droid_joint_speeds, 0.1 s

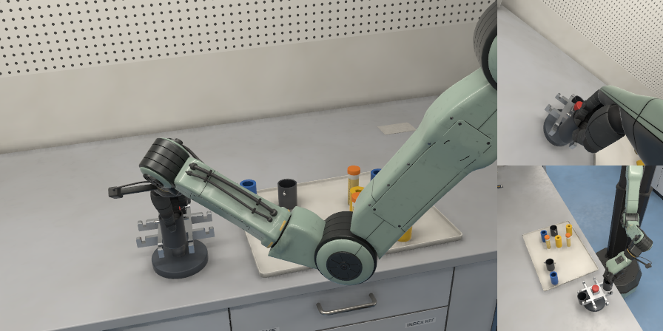R joints -24 27 94 -39 -98 53, 684 135 1082, 8 -7 -99, 73 -67 11, 2, tips 19 46 147, 31 66 149, 8 67 150, -14 52 67. Torso joints 786. Base. Camera -63 707 1686, 59 -66 -46, -77 -63 -7

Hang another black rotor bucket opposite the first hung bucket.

[0.01, -0.12, -0.22, 0.03, 0.27, 0.21, 1.00, 0.000, 0.000, 0.000, 0.000, 0.000, 0.000, 0.000, 0.000, 0.000, 0.000, 0.000, 0.000, 0.000, 0.000, 0.000, 0.00]
